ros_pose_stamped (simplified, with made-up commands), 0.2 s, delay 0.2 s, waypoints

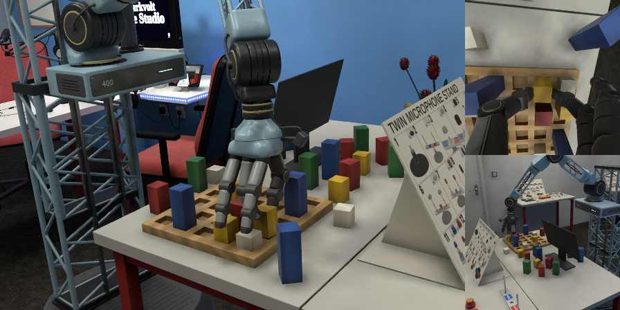R 769 -133 879, 8 -7 -99, 7 -99 8, 29, tips 0 -27 175, 30 98 175, 0 25 177, -30 98 175. Camera 1394 -862 1302, -66 68 -31, 73 68 -7
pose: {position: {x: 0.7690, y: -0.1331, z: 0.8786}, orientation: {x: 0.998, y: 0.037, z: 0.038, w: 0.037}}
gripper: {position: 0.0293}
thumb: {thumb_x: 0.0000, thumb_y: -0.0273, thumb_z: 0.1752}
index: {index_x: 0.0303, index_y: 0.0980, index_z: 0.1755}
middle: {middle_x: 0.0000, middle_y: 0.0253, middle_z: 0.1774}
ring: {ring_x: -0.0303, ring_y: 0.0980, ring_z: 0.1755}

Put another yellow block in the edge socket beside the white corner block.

pose: {position: {x: 0.7730, y: -0.1372, z: 0.8706}, orientation: {x: 0.999, y: 0.038, z: 0.003, w: 0.004}}
gripper: {position: 0.0145}
thumb: {thumb_x: 0.0000, thumb_y: -0.0062, thumb_z: 0.1671}
index: {index_x: 0.0303, index_y: 0.0979, index_z: 0.1755}
middle: {middle_x: 0.0000, middle_y: -0.0078, middle_z: 0.1633}
ring: {ring_x: -0.0303, ring_y: 0.0979, ring_z: 0.1755}
